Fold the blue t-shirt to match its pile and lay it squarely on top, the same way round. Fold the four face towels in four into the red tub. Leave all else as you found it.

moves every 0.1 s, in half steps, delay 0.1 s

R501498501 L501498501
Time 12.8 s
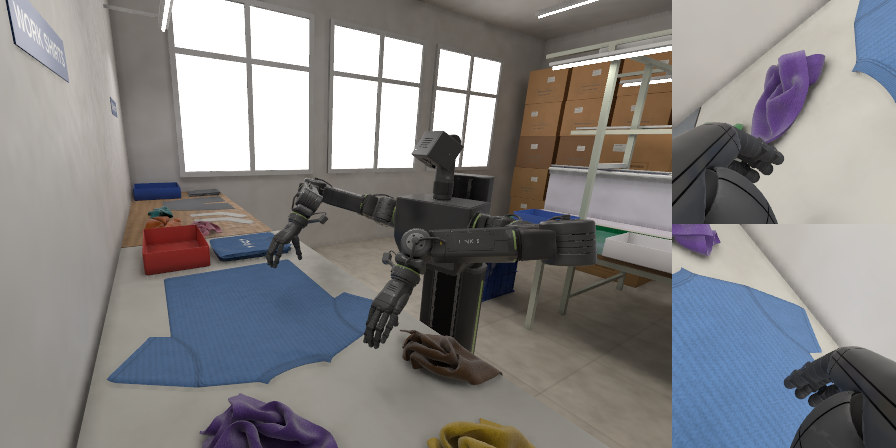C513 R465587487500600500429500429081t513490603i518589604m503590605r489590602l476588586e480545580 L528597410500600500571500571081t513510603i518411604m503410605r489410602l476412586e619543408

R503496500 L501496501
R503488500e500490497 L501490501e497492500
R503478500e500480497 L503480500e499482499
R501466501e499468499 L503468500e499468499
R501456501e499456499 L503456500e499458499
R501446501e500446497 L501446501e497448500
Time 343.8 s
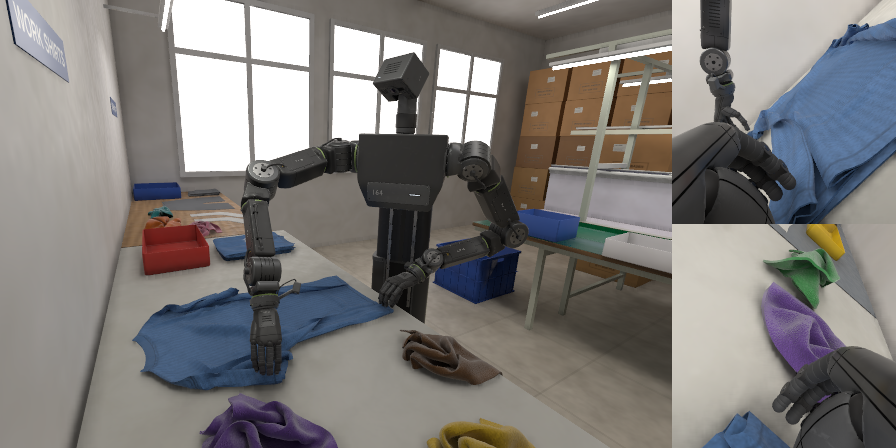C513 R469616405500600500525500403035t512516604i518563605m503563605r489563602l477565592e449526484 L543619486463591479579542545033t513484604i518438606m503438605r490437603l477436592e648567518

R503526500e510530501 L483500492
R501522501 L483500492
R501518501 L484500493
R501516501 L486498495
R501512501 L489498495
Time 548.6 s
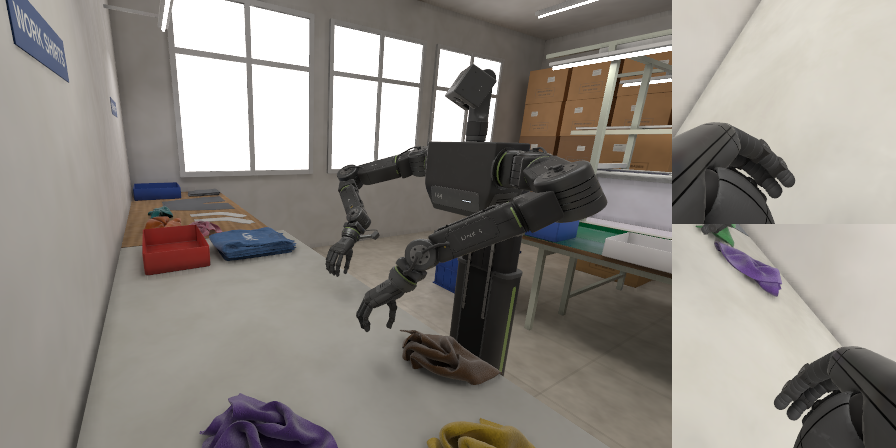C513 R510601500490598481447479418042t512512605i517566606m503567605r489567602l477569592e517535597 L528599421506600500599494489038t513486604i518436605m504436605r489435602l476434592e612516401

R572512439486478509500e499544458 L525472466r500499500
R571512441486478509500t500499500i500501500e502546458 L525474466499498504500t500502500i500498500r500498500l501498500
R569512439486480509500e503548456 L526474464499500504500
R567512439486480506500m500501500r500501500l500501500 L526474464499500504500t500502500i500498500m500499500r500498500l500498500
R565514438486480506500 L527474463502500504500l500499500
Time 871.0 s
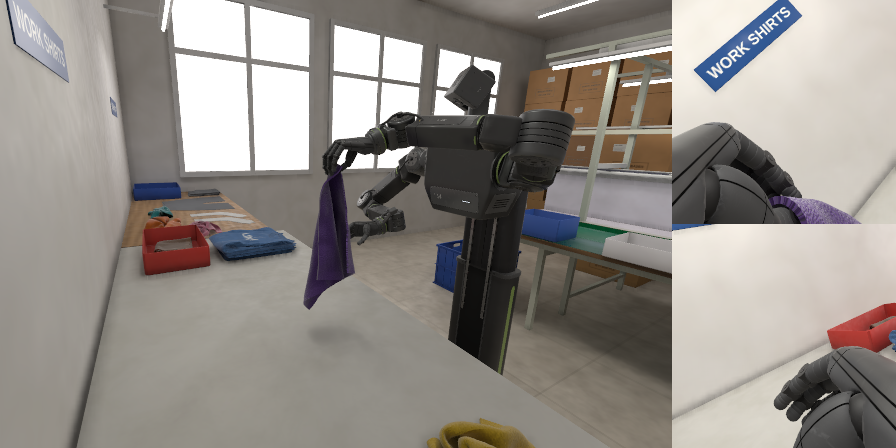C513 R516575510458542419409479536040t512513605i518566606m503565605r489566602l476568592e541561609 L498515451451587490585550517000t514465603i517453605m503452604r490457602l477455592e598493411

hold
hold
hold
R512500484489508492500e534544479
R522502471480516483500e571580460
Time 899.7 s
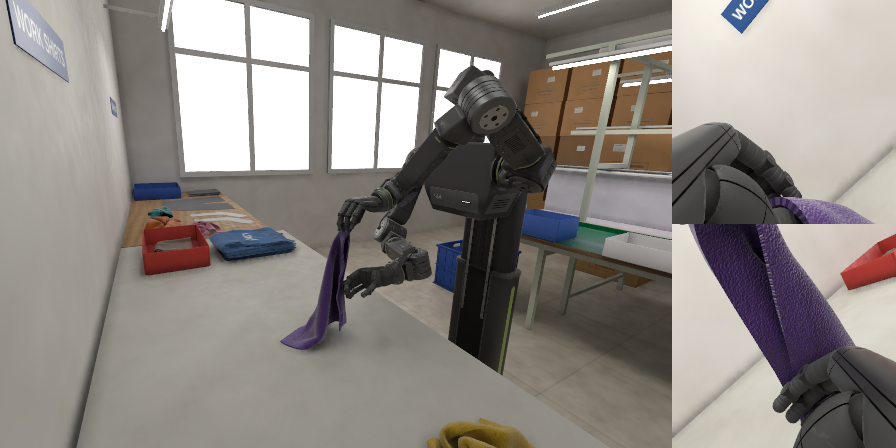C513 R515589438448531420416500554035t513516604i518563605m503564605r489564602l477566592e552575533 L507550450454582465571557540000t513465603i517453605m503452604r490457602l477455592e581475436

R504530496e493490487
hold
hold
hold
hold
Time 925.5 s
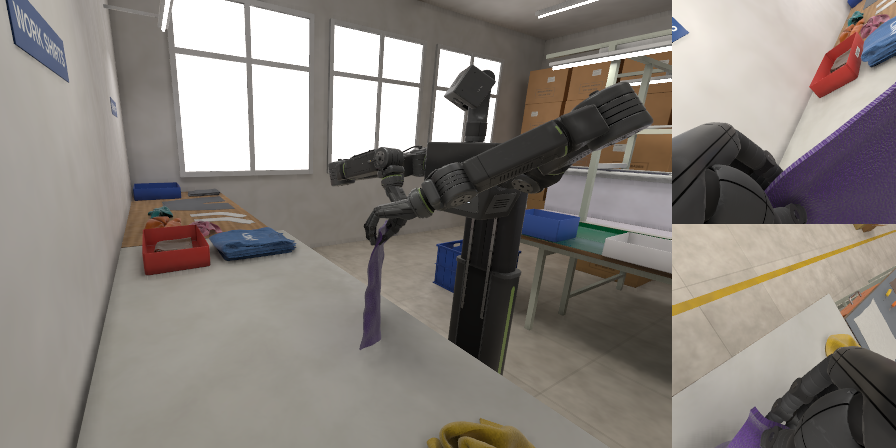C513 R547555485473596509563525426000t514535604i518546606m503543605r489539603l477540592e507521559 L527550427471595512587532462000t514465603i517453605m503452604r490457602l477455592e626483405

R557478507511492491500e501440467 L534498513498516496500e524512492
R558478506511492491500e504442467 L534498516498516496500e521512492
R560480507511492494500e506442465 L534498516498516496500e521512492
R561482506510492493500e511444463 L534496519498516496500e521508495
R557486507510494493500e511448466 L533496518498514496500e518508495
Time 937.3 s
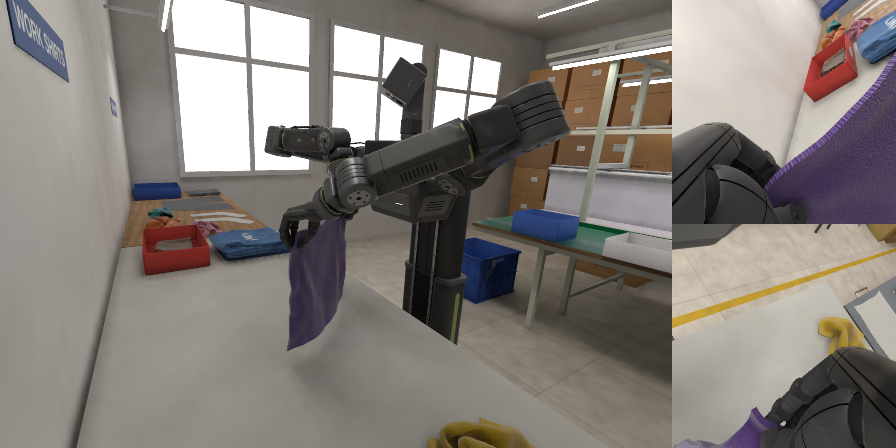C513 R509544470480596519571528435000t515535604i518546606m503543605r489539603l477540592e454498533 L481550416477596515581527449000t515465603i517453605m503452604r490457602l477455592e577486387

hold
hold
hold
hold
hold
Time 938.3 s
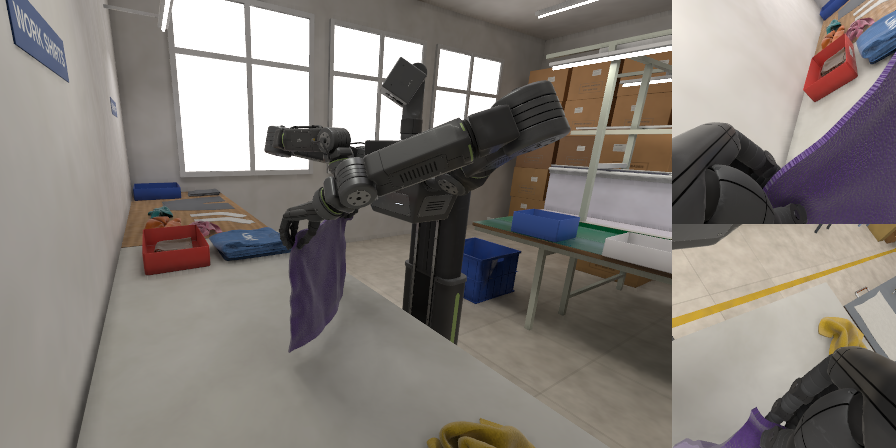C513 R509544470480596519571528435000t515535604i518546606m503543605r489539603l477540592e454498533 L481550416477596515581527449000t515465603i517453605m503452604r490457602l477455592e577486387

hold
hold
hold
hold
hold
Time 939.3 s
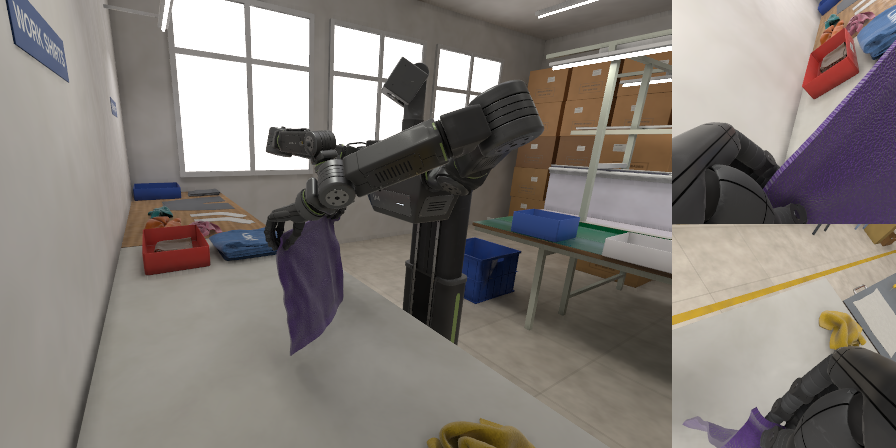C513 R489551480484598515572521434000t515535604i518546606m503543605r489539603l477540592e451502553 L462557425482598512583521448000t514465603i517453605m503452604r490457602l477455592e558486390

R321644600486500483500 L318644606488500483500
R352668585484500485500 L351668589487500482500
R384676569486500486500 L383672570487500485500
R420658548488500489500 L422654550488500486500e392636593
R451628531491500492500i498486494e512550514 L450624532490500490500e435622571
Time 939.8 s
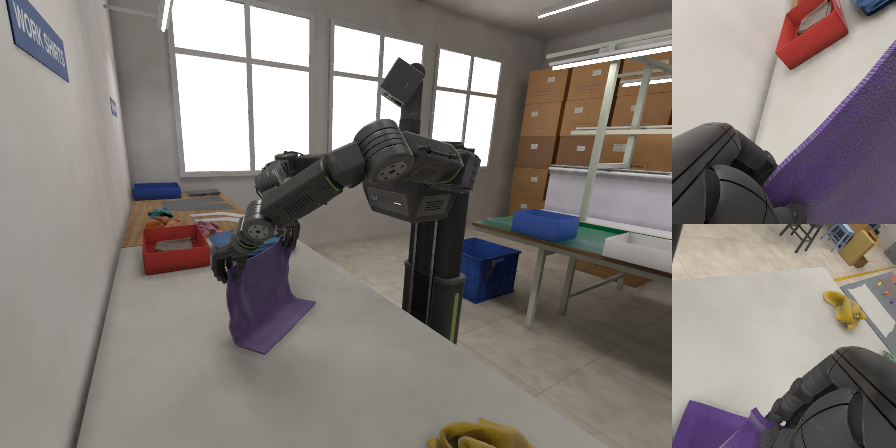C513 R463581495496600505574507433000t515535604i518546606m503543605r489539603l477540592e456522578 L436586440495600505584507446000t514465603i517453604m503452604r490457602l477455592e520506411

R476582516493500496500e507540504 L476582516e470588543
R492544506 L492546506e485554522
R500518500
hold
hold
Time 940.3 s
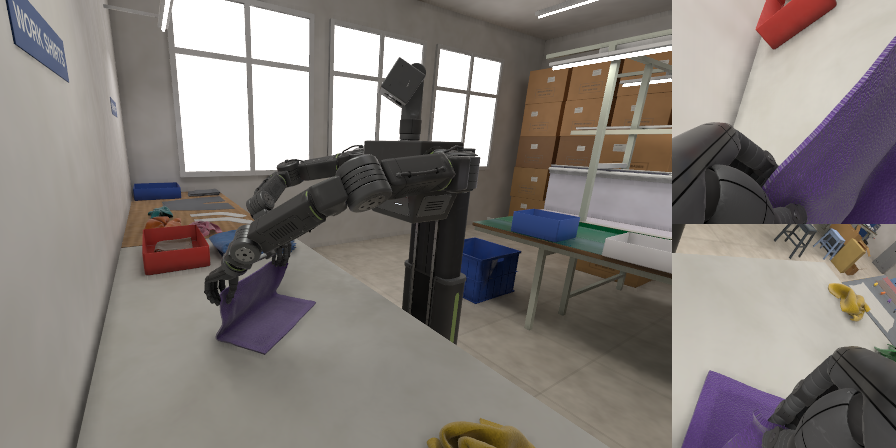C513 R460592497498600502574503433000t513535604i515546606m503543605r489539603l477540592e457527579 L432597442497600502584503446000t514465603i517453604m503452604r490457602l477455592e516517416

hold
R503498500
hold
hold
L504498498
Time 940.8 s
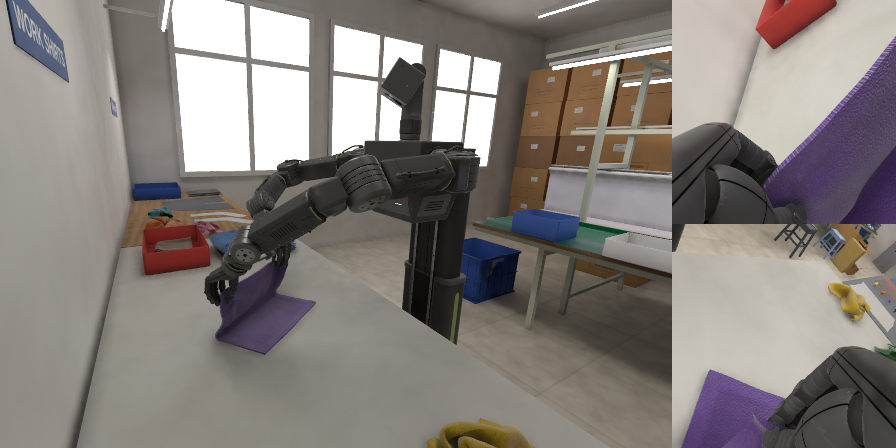C513 R460592497498600502574503433000t513535604i515546606m503543605r489539603l477540592e457527579 L432597442497600502584503446000t514465603i517453604m503452604r490457602l477455592e516517416

R506498497 L506498497
hold
L506498497
hold
hold
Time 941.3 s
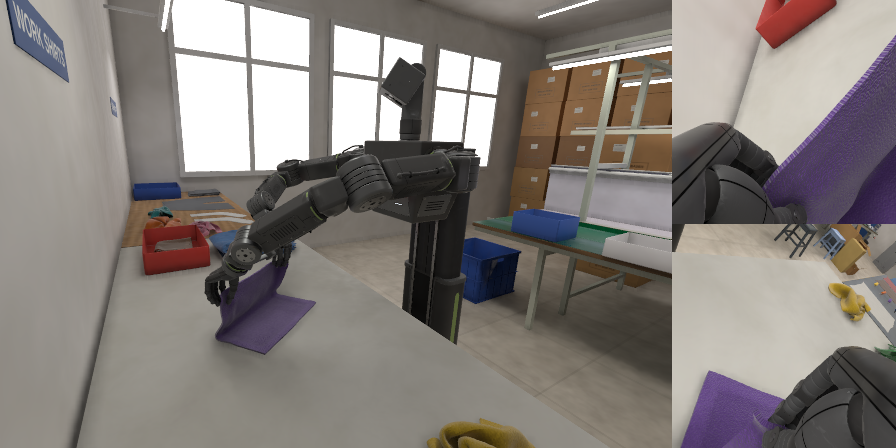C513 R460592496498600502574503433000t513535604i515546606m503543605r489539603l477540592e457527579 L433597442497600502584503446000t514465603i517453604m503452604r490457602l477455592e516517416

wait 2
R515510495507498510500 L518510495506496508500
R531522491514496517500 L534522491512494520500
R542532488520492525500 L548532485516492527500
R545534485522492526500 L552532483518492531500
R545536485523490528500 L549532486518492531500
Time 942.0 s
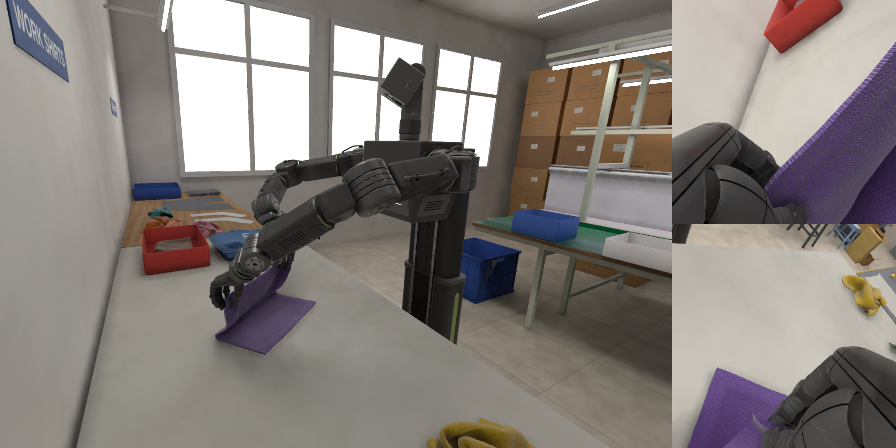C513 R464595495488599510575515435000t513535604i515546606m503543605r489539603l477540592e455528574 L437601440487599507585515449000t514465603i517453605m503452604r490457602l477455592e524522407

R544536486522492526500 L546532489518490531500
R542538488523490528500 L542532491518490531500
R539538488520492528500 L539530488518492531500
R538538486518494525500 L536530485515494528500
R538538486516496521500 L535530484513496524500
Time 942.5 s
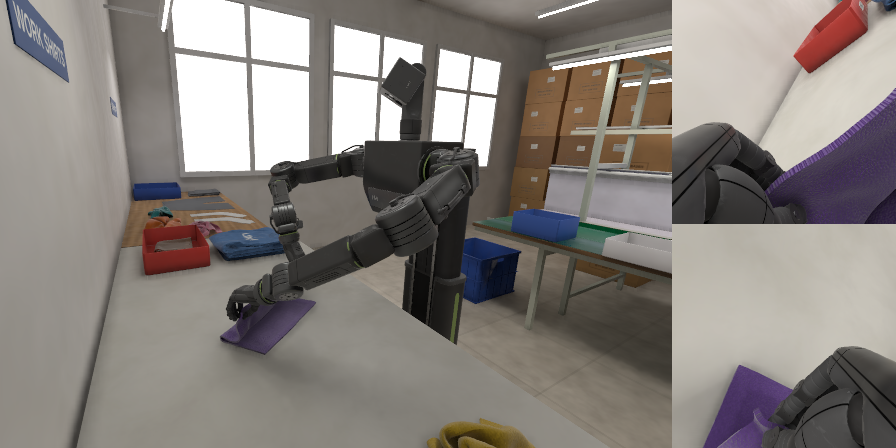C513 R471603493469592524573539444000t513535604i515546606m503543605r489539603l477540592e453530561 L445607439466592518582539457000t514465603i517453605m503452604r490457602l477455592e542542399

R537538488513498518500 L534530485510498521500
R534538488512500517500 L531530488509500520500
R532538489512500517500e504520440 L527530490509500520500
R529538489512500517500 L525530491509500520500
R528538491510500513500 L525530491507498515500i500511496
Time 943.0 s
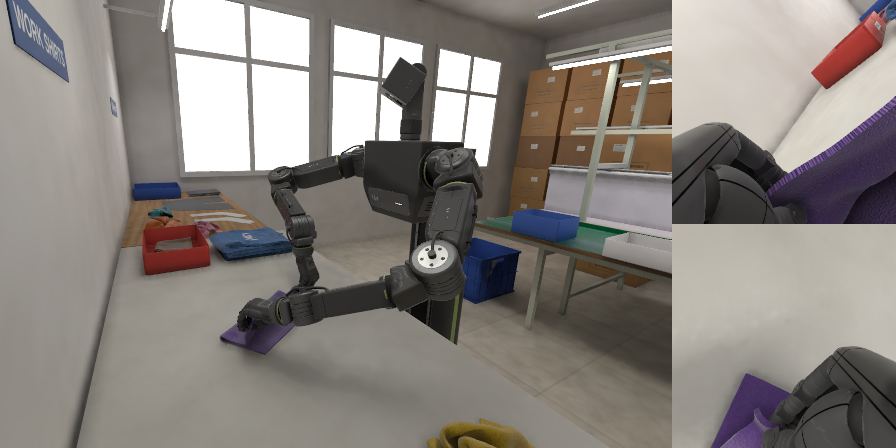C513 R478611491457585532568553450000t513535604i515546606m503543605r489539603l477540592e453535549 L450613436453585524576553461000t514465603i517452605m503452604r490457602l477455592e556562405

R525538491507500510500 L522528491507498513500
R521534492506500508500 L520526494504500510500
R515530495506500508500 L514524497504500510500
R508524500 L506520500
R500518503 L501514501
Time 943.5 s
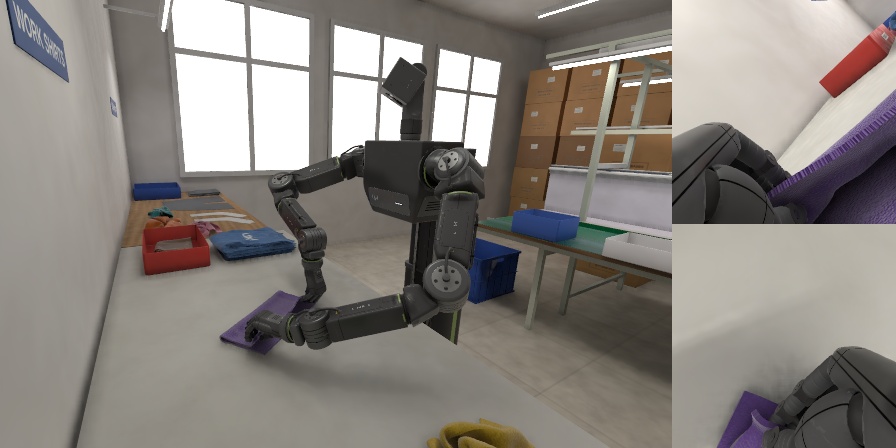C513 R482619489451579537564561453000t513535604i515546606m503543605r489539603l477540592e456539541 L454619434446579528571561464000t515465603i518452605m503452604r490457602l477455592e562571412

hold
L500502503
L500500503
R500500500
hold
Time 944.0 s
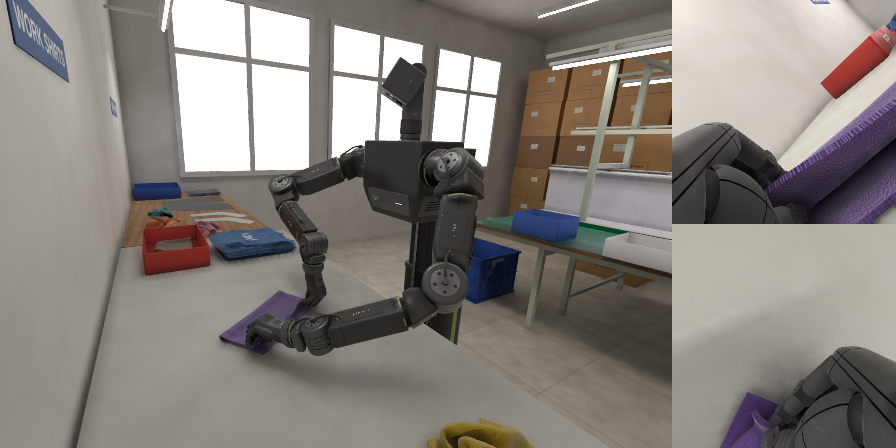C513 R481620489451579537563561453000t513535604i515546606m503543605r489539603l477540592e456540541 L453620435445579528570561464000t515465603i518452605m503452604r490457602l477455592e561572414

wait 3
R500500503 L500498503
hold
hold
L499498501
hold
R499496504t501516493i501488495m501496498r500501500l500501500 L499498501t500487494i499509497m500503499r500499500l500499500
R494492506t500508497i502493497m500499499r500504500l499504500 L497496503t499494498i499505498m500501500r500497500l500497500
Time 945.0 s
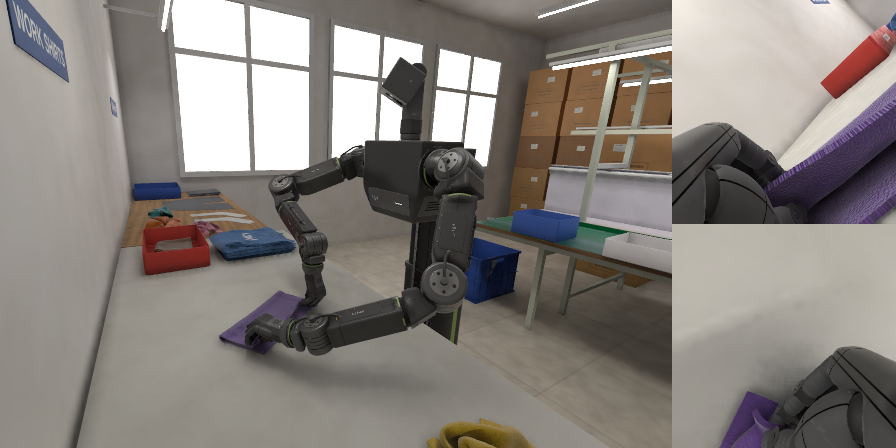C513 R481620489451579537563561453000t513535604i515546606m503543605r489539603l477540592e456540542 L453620435445579528570561464000t515465603i518452605m503452604r490456602l477455592e561572414

R493490507t499496500i502502499m500506500r500510500l499509500 L496494504t498508501i500495500m500494501r500493500l500490500
R493490507t499491501i502506500m500509501r500512500l500514500 L494492506t498509501m500496501r500492500l500495500
R497492506i501504499m500507500r500506499l500508500 L497492506t498512501i501493500m501494501r500492500l500493500
R500492503t499491501i501506500m500507500r500507500l501507500 L501492501r500494500l500495500
R503494500t500495500i500504500r500505500l500505500 L506492500t500506500i500495500m500495500r500494500l500493500
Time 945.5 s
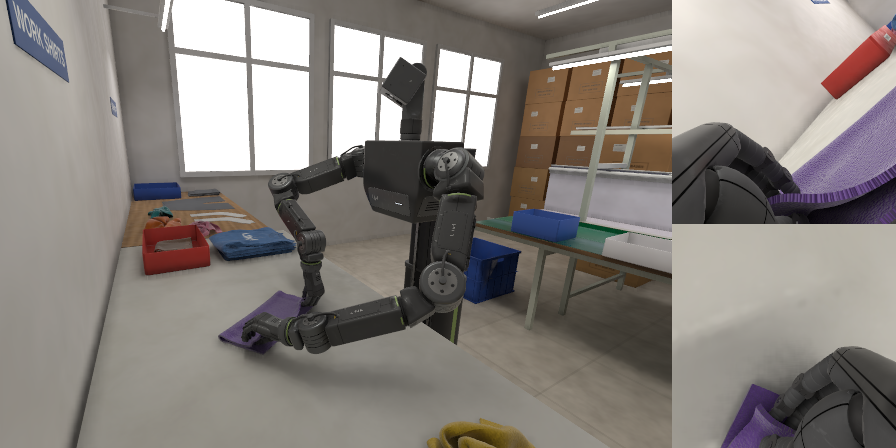C513 R480619490451579537563561453011t513528605i518551605m503551605r489549602l476552592e455539543 L452619435445579528570561464016t513475604i518447605m503447605r490448602l477447592e560572413

R504494498t500495500i500506500m500505500r500507500l500505500 L507492498i500496500m500496500r500495500
R507494496t500496500m500504500r500506500l500505500 L513492495t500505500i500495500m500495500r500494500l500494500
R514496491t500494500i500506500m500506500r500507500l500507500 L520494491t500506500i500494500m500494500r500493500l500493500
R520496488e502498477 L528494488m500495500
R525496485e502494472 L535494484
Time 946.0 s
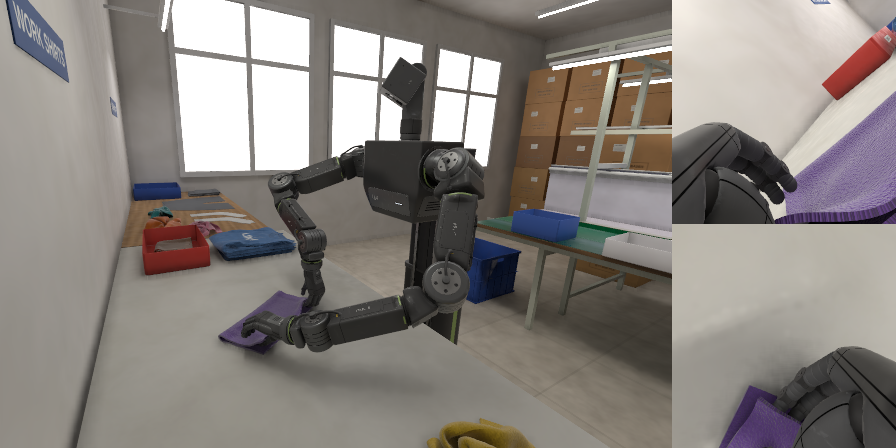C513 R481618489451579537564561453027t512520605i518560605m503559605r489560602l477562592e455539541 L455618434445579528570561464032t512483604i518438605m504438605r489438602l476436592e563571411

R522496485e501488470 L535494484
R521494487e501486470 L532494487
R515480490e497480477 L527478490
R513456493e493464482 L520454491
R510438496e488446483 L513438495
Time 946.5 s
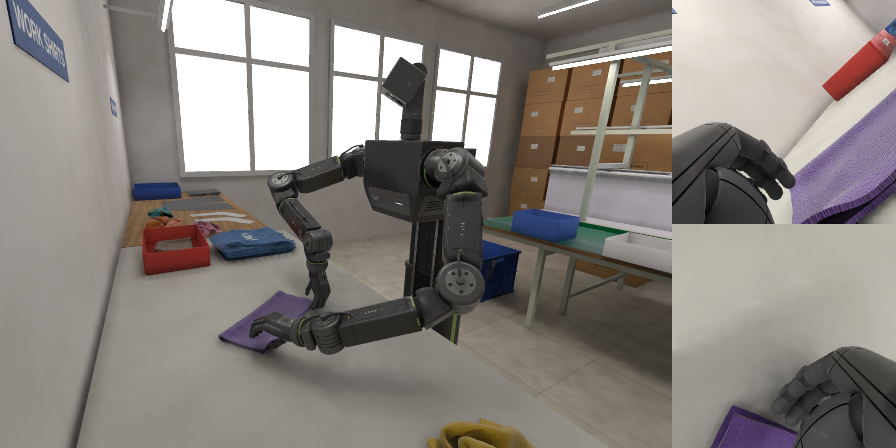C513 R485615486451579537563561453030t512518605i518561605m503560605r489561602l477563592e455535536 L461615431445579528570561464034t512484604i518437605m504437605r489436602l477435592e569569407

R507434498e487438488 L507432498
R504448501 L504446501
R501468501
hold
R500496503
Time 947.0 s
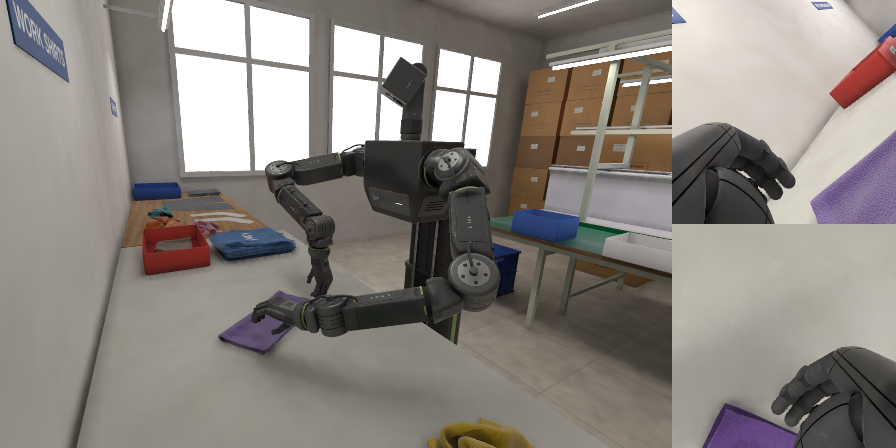C513 R486606486451579537563561453030t512518605i518561605m503560605r489561602l477563592e453527535 L461606430445579527570561464034t512484604i518437605m504437605r489436602l477435592e571563401

hold
hold
R489496497493512496500t500498500i500501500m500502500r500502500l500501500 L507486487498500496500t500501500i500499500
R477492492487522493500i500502500l500502500 L509476473497500494500m500499500l500499500
R467488488483532489500t500497500i500503500m500503500r500503500l500503500 L513466460496500493500
R466488487481534488500 L513464457496502490500r500499500
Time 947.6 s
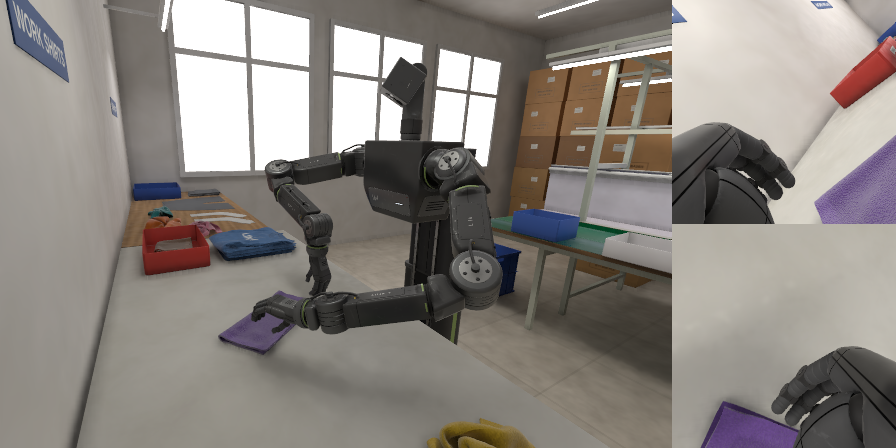C513 R484605485455582537561558446033t512517605i518562605m503562605r489562602l477564592e452527539 L462604428447580527572560464036t512485604i518437605m504437605r489436602l476435592e571559398

R466490487480536486500t500497500i500503500m500502500r500503500l500503500 L515464459496502490500e505454469
R466492487479536488500m500502500 L515462459496502490500t500501500i500499500
R467494488480536489500t500497500i500503500m500503500r500503500l500503500 L515464461496502490500
R467494488480536489500 L513462463494502492500m500499500l500499500
R469496487480536489500t500497500i500502500m500503500r500503500l500502500 L513462463494502492500
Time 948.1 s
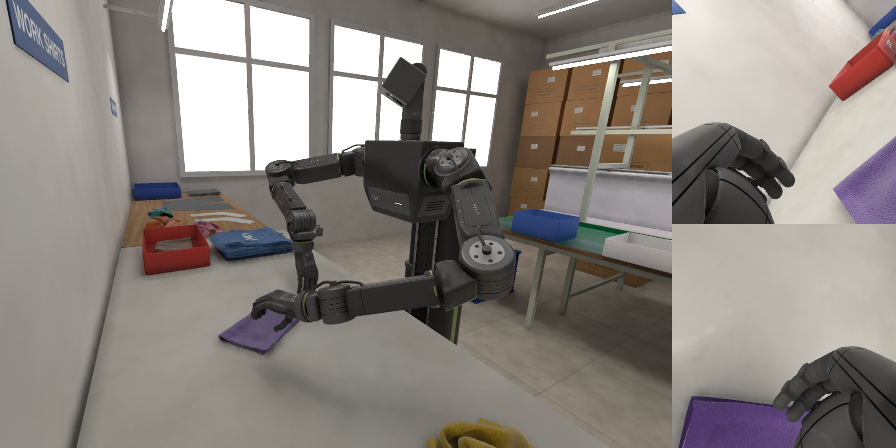C513 R477603482472590534549544425040t512513605i518566605m503566605r489566602l477568592e452528549 L465597419452584525575554461037t512485604i518436605m504436605r489436602l476434592e573549391

R469496487479536488500i500502500 L513462463496500490500r500499500
R467496488479536488500t500497500i500503500m500503500r500503500l500502500 L515462464496500490500
R467496488480536486500m500502500l500502500 L516462466496502490500t500501501
R469498487481536488500t501497500i500503500m500503500r500502500l500503500 L516462469494502492500
R469498487480536489500 L516462469496502490500t500501500i500499500
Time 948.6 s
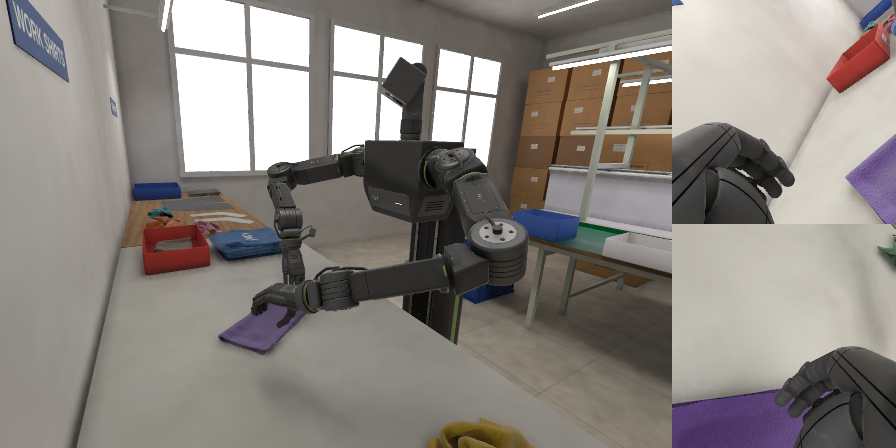C513 R471603478489596526531529409047t512510605i518569605m503569605r489570602l477571592e452530556 L468589411458588522578547459038t512486605i518436605m504435605r489435602l476433592e574540387

R470502485481538493500m500501500r500501500 L518460470494502489500
R470504482482538496500t500499500e505512515 L518456470494502489500
R470508479484538499500 L518454470494502489500
R470510477484538502500 L519452468494502489500
R470514474484538502500 L519452468493502487500
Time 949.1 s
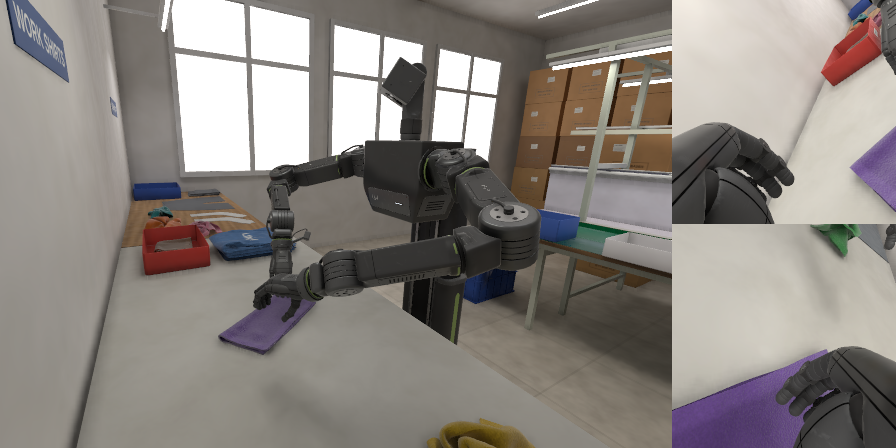C513 R464604473499599515504515401050t513508605i518571605m503571605r489571602l477573592e454533560 L472581404466592519581539456039t512487604i518435605m503435605r489435602l476433592e577531385

R473518474484540502500 L518450470493502487500
R475524476484540502500 L516454474493504487500
R480526478484540502500 L514460477494504489500
R486528483484538502500 L511468483494502489500
R490532487484536502500 L508476489494502489500
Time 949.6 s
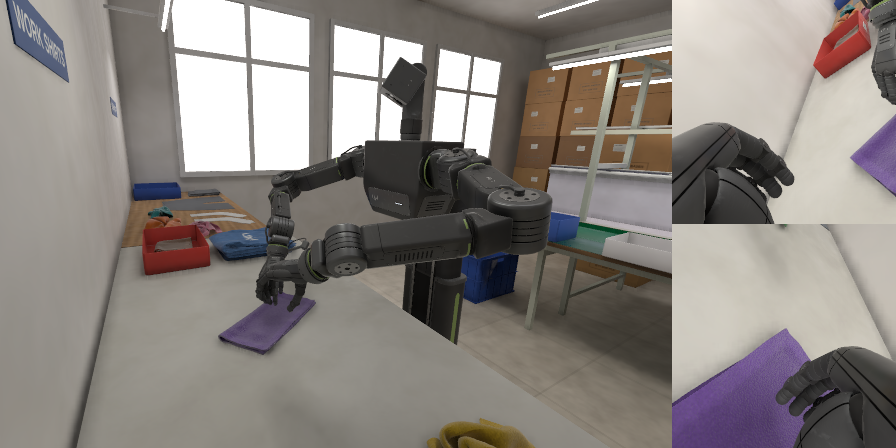C513 R459609468501600505477505403050t513508605i518571605m503571605r489571602l477573592e456541560 L475572398474595515583530452039t512487604i518435605m503435605r489435602l476433592e578525383

R494538494489526503500 L506486494
R499546499
R501556501 L501496501499500499500
R501562501e512528487
R503548503
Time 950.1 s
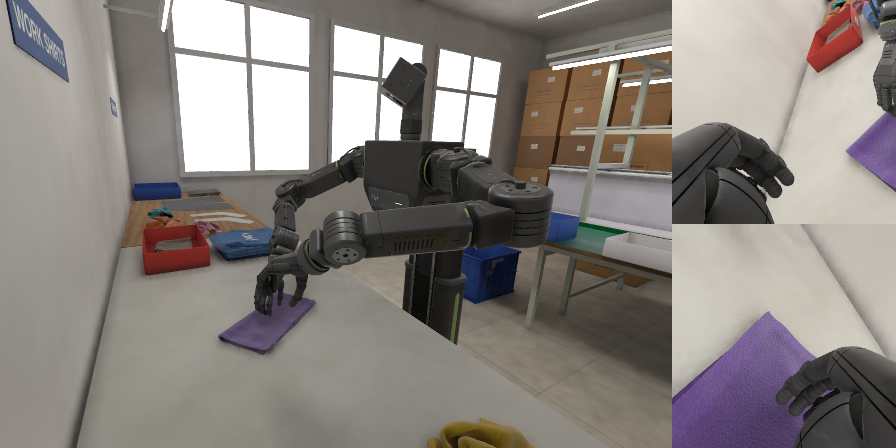C513 R458619467500600500465500406050t513508605i518571605m503571605r489571602l477573592e460549559 L476570397478597513583526451039t512487604i518435605m503435605r489435602l476433592e577524383

hold
hold
hold
hold
hold
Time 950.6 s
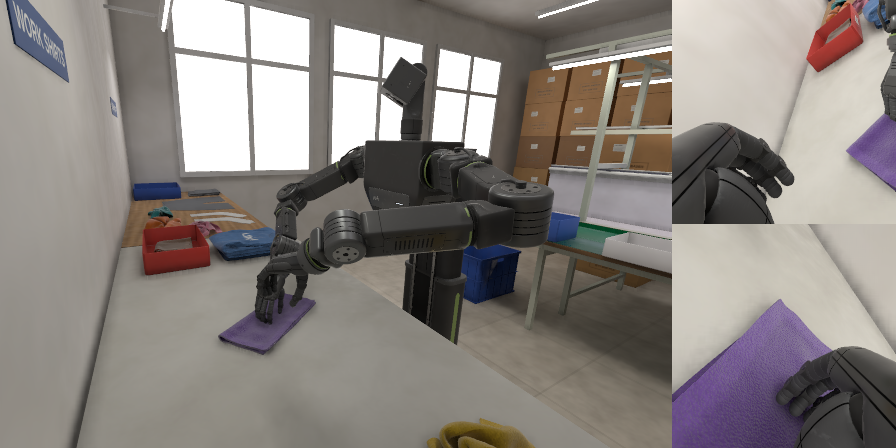C513 R458622467500600500466500406050t513508605i518571605m503571605r489571602l477573592e460550559 L476570397478597513583526451039t512487604i518435605m503435605r489435602l476433592e577524383

Ri499500500m501500501
Rt500503500i500498500r500496500l500496500
Rt501512499i500494500m500497500r500494500l500494500
Rt501520497i500490499m500495499
Rt502522496i500488499m500493499r500496500l500497500
Rt501518496i500488498m500492499r500495500l500496500
Rt500508499i500492499m500493500r500494500l500493500
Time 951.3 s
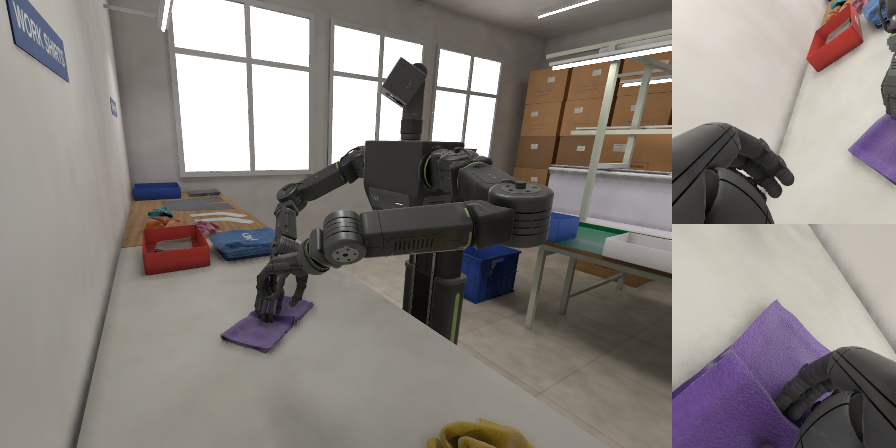C513 R458622467500600500466500406022t514528601i518560604m503564604r489564602l477566592e460550559 L476570397478597513583526451039t512487604i518435605m503435605r489435602l476433592e577524383

Rt500501501i500495500r500493500l500493500
Rt499496502i500498501r500494500l500494500
Rm500497500r500495500l500495500
Rt499496501m500498501r500496500
Rt500502500i500496500m500497501r500497500l500497500
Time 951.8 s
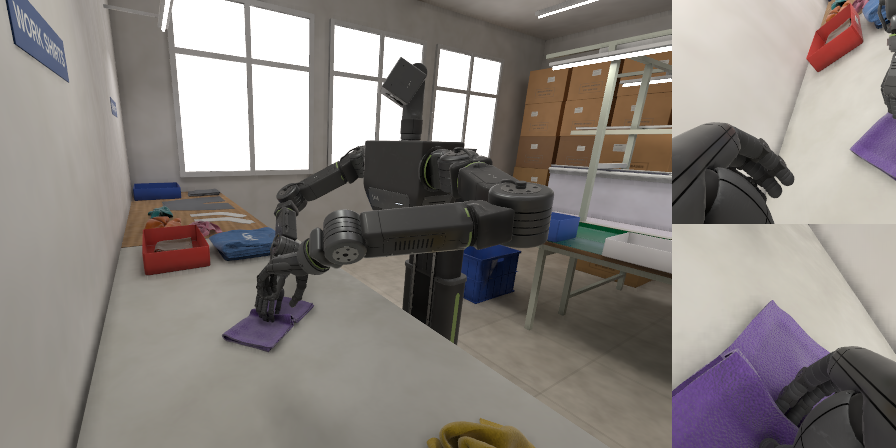C513 R458622466500600500466499406017t513527603i518556605m503558605r489555602l477556592e460550559 L476570397478597513583526451039t512487604i518435605m503435605r489435602l476433592e577524383

Rt500504499i500495499m500497500
Rt501510497i500492498m500495499r500498500l500498500
Rt501514495i500490497m500494498r500497500l500498500
hold
Rt501511496i499492498m500495499l500498500
Ri499492498
Rt501511496r500498500
Ri500491498m500495499l500499500
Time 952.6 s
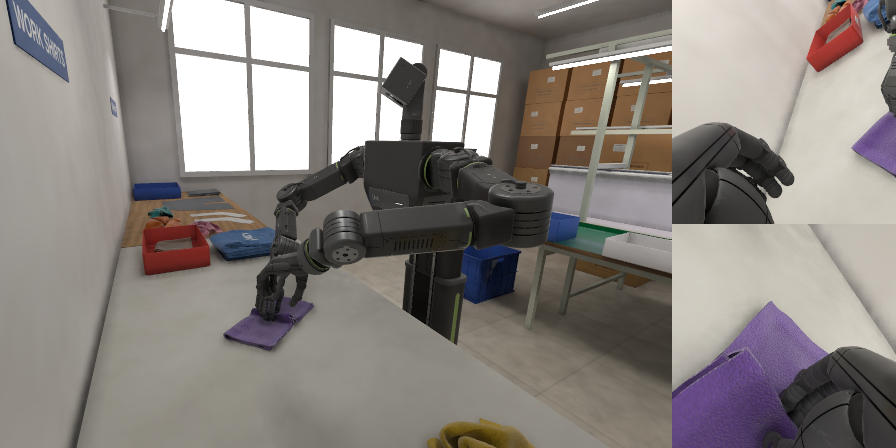C513 R458622466500600500466499406008t513533602i518553605m503554604r489551603l477552592e460550559 L476570397478597513583526451039t512487604i518435605m503435605r489435602l476433592e577524383

Rt501512496l500499500
Rr500498500l500498500
Ri499490497m501494499
Rt501513495r500497499l500498500
Ri499489497
hold
Rt501514494m500494498l500499500
R500498503
R500484503i500489496r500498500
R500470503m500494498
R500456503l500499500
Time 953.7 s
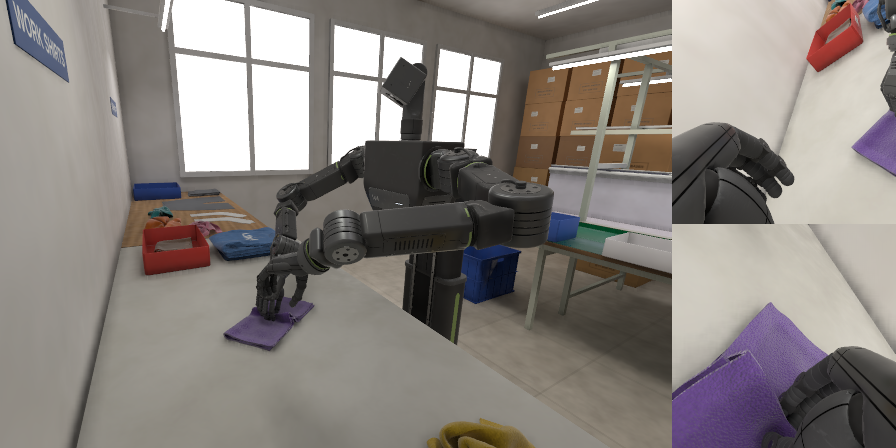C513 R458620467500600500466500406006t514533602i517551605m503552605r489548602l477549592e460549559 L476571397478597513583526451039t512487604i518435605m503435605r489435602l476433592e577524383

R500450503
R503448503
R500448503t501515494
R500446503
R501444501
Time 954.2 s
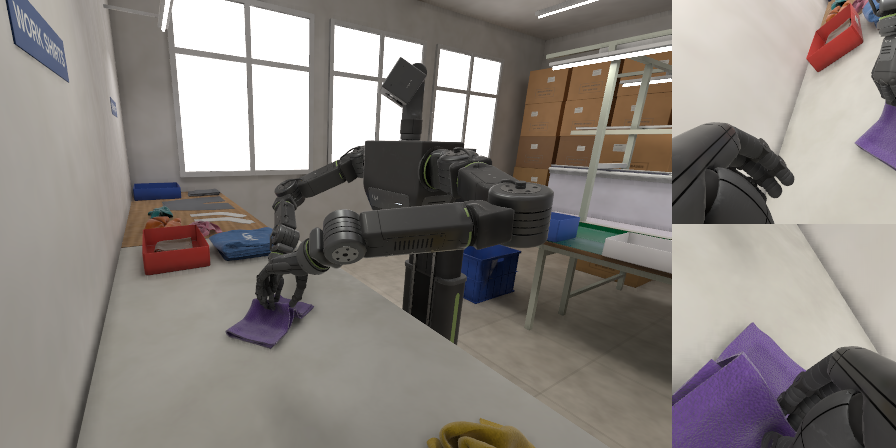C513 R458611467500600500466500406006t514533603i517551605m503551605r489547602l477548592e458545561 L476570397478597513583526451039t512487604i518435605m504435605r489435602l476433592e577524383

R501442501i500489496m500495498e487468502
R501442501e487466502
R501442501
R500440503
R501438501r501498500
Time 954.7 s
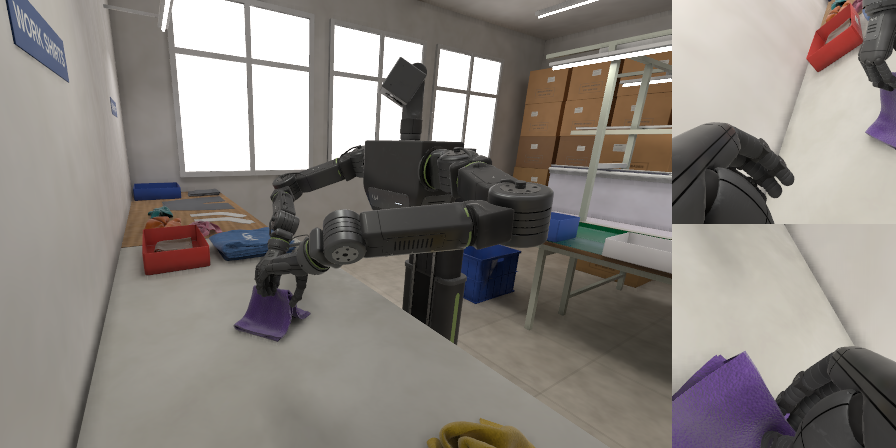C513 R458599467500600500466500406006t514533603i518551605m503551605r489547602l477548592e456538562 L476570397478597513583526451039t512487604i518435605m503435605r489435602l476433592e577524383

R501436501
R503436503
R501434501
R500432503
R501442501
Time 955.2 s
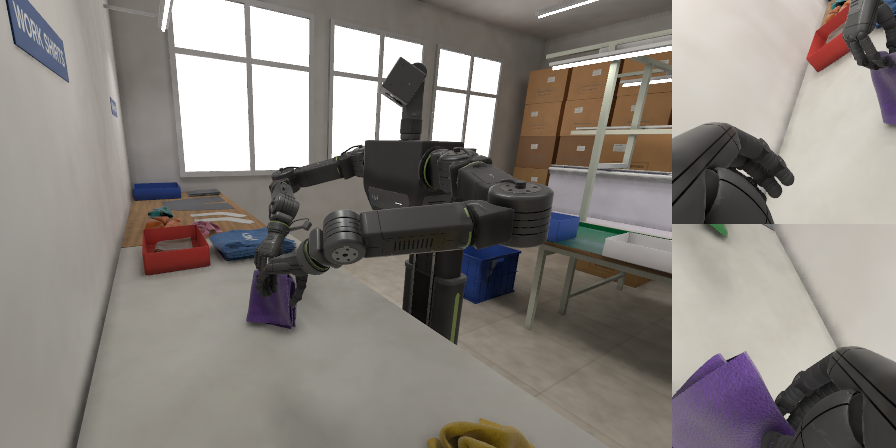C513 R458586467500600500466500406006t514533603i518551605m503551604r490546603l477548592e454532563 L476570397478597513583526451039t512487604i518435605m503435605r489435602l476433592e577524383

hold
hold
hold
hold
hold
